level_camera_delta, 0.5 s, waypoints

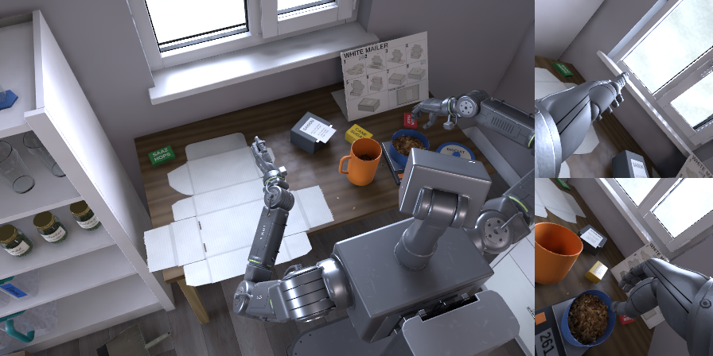R 468 1043 941, -9 99 10, -67 -14 72, 27, tips 13 20 104, 18 59 105, 4 59 106, -11 59 102, -23 61 92. L -16 1029 850, 41 0 91, 91 -1 -41, 0, tips 54 -81 67, 19 -67 88, 4 -70 93, -11 -66 89, -27 -57 77. Base. Camera 1261, -3 82 57, 100 3 0

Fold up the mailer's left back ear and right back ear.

R500499499500500500501t500500500i500500500m499501501r500499500l500500500 L500499499t500500500i500500500m500500500r500500500l500500500 B512650496
